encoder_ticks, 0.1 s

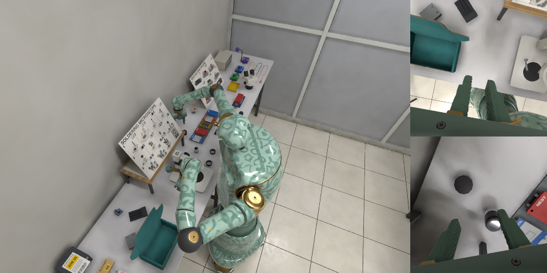R joints 65 91 -83 83 117 -78 -91, 342 -615 102, 0 3 -100, -97 -24 0, 57. L joints 110 32 -78 131 131 -112 -74, 358 70 355, 26 -14 -96, -51 -86 -1, 22. Torso joints 340. Base. Camera 326 720 1443, -9 -66 -75, -99 12 1
2786,3078,1105,2992,3383,1163,1015,57,3296,2417,1166,3539,3539,779,1201,22,340,0,0,2048

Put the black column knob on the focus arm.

2762,2985,1096,2835,3385,1206,979,57,3296,2417,1165,3540,3539,778,1201,22,340,0,0,2048
